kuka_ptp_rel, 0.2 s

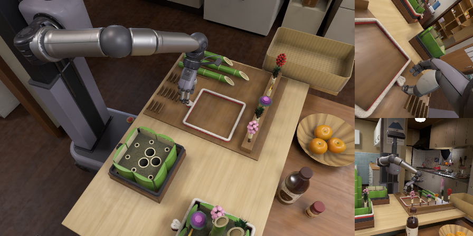R joints 105 -2 50 66 107 95 -25, 522 -27 62, 0 0 -100, -14 -99 0, 36, tips 12 15 104, 20 63 105, 5 63 105, -8 34 55. Torso joints 738. Base. Camera 720 -624 851, -22 52 -83, 94 33 -4

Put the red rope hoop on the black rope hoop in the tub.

PTP_REL {A1 -0.18, A2 -0.03, A3 -0.01, A4 -0.17, A5 -0.01, A6 0.03, A7 -0.08}
